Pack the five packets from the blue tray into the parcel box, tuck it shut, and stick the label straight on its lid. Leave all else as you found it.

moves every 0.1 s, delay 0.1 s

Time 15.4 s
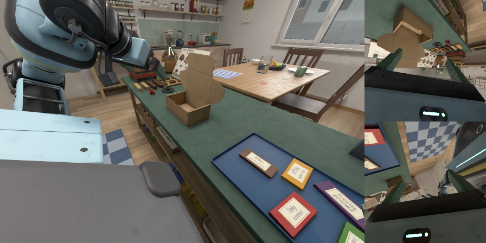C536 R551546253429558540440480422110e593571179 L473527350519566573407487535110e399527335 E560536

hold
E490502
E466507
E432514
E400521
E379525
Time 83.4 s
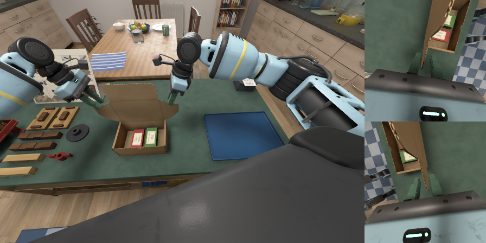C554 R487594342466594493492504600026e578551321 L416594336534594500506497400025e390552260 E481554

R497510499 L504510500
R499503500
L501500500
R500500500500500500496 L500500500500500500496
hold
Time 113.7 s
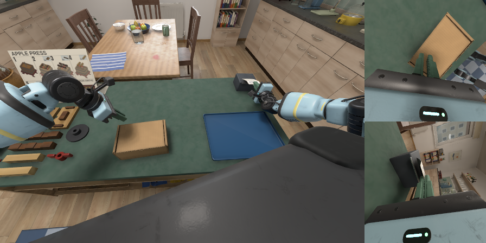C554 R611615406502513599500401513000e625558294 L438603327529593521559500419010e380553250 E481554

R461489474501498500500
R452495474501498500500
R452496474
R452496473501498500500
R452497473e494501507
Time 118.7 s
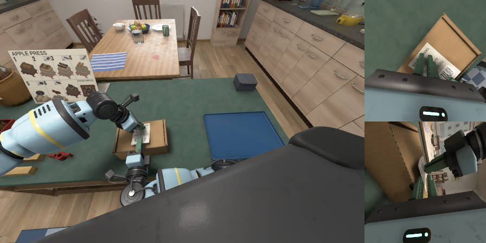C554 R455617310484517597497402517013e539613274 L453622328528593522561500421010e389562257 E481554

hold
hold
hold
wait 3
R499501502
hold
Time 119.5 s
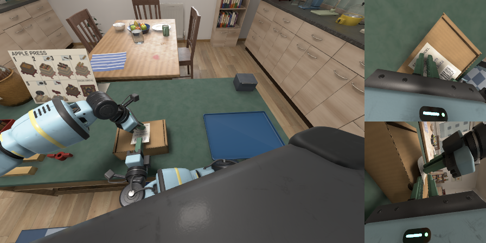C554 R455617310484517597497401517013e539613274 L453622328528593522561500421010e389562257 E481554

hold
R500500501
hold
hold
R501500494
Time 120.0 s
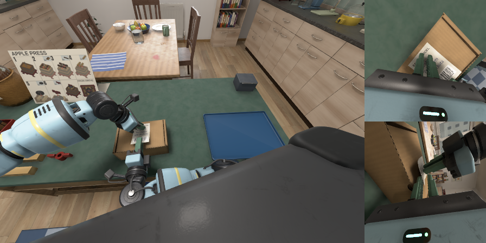C554 R455617310484517597497401517013e539613274 L453622328528593522561500421010e389562257 E481554

R502500487
R502499484
R505498483500500500512e503505489 L500506500
R518496481e518513478 L500499498
R534493482500500500520e533518471 L501492494
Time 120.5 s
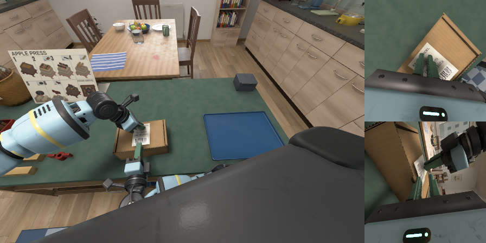C554 R458616302484517597497401517024e540614270 L453622328528593522561500421010e389562257 E481554

R543492490e541514483 L502491489
R547494498500500500514e544507496 L503496485
R547496504e547506493 L503502484
R547496507501501500514e548503493 L502503485
R547497507e547498501 L501507489
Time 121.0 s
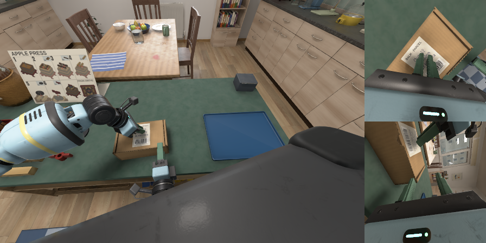C554 R482613299483518597497402518059e562621261 L454620320528593522561500421010e386561254 E481554

R547497507501501500514e547493505 L501511495
R547497507e548490505 L501509498
R543496506500500500500e545487505 L500503499
R526498504 L501498497
R508500502 L501492494
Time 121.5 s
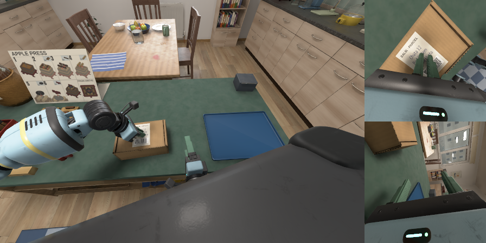C554 R506611302483518597497402517079e588617263 L454622318528593522561501421010e385563252 E481554

L501492489
L502497485e494496494
L503501484e494498494
R500500500 L503502485e495500494
L502508489
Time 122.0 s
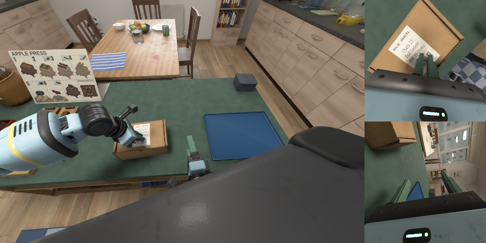C554 R507611302484518597497402517079e590616263 L455620311528593522561500421010e382561250 E481554

L501511495
L500509498
L500502499500500500504
L497489499
L491474499499500500524
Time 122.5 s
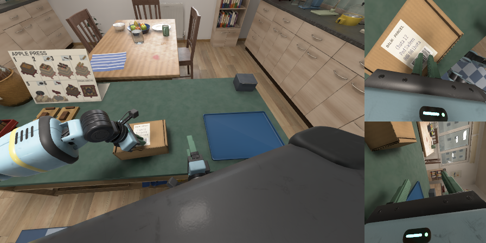C554 R507611303484517597497402517079e590616264 L456622309528593522561500421014e381563248 E481554

L479471497
L468478495500500500534
L461483494
L459484494500500500535e481486473
L459485494e483486473
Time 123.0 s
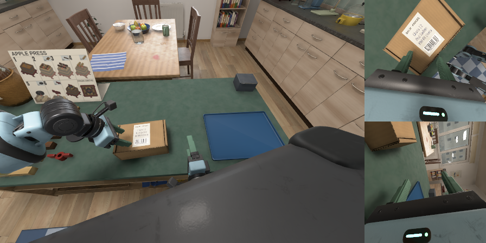C554 R507611303484517597497402517079e590616263 L440609306528593522561500421069e374556240 E481554

L459485494500500500534e486489473
L459485494e488490474
L462486495
L477491497
L493497499
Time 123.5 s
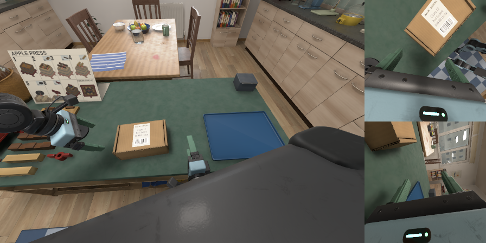C554 R507611302484517597497402517079e590616263 L419601303529593522561500421110e366549225 E481554

hold
hold
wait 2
R500500499
hold
hold
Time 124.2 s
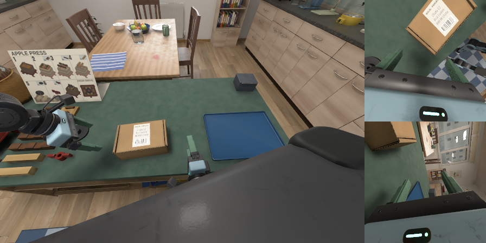C554 R507610302484517597497402517079e590616263 L419601303529593522561500421110e366549224 E481554

hold
hold
hold
hold
hold
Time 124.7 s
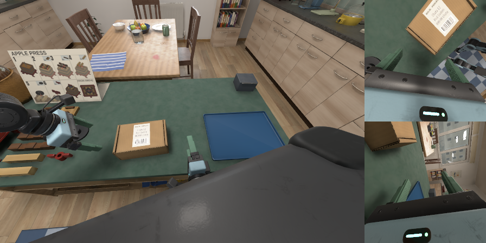C554 R507610302484517597497402517079e590616263 L419601303529593522561500421110e366549224 E481554

hold
hold
hold
hold
hold
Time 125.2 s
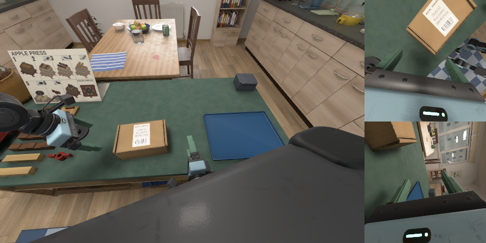C554 R507610302484517597497402517079e590616263 L419601303529593522561500421110e366549224 E481554

done
